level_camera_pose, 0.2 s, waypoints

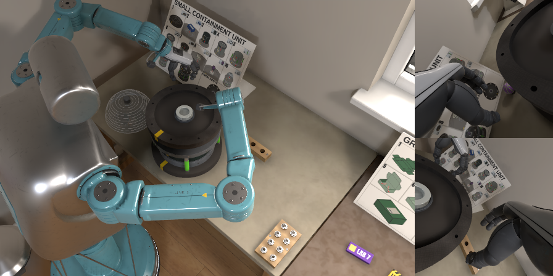R 72 1066 836, -1 100 0, 25 1 97, 64, tips 15 7 124, 22 85 126, 4 86 125. L -87 1122 1059, 0 100 0, -99 0 -13, 51, tips 15 -14 125, 21 -78 125, 4 -81 126. Base. Camera 2050, 0 82 57, 100 0 0
R518766459499600500525501597064t500500500i500500500m500500500 L478781515500600500401500487051t500500500i500500500m500500500 B500500500

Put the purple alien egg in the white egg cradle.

R525767458500600500525500597064t500499500 L484785514500600500400500504051t500501500i500498500m500501500
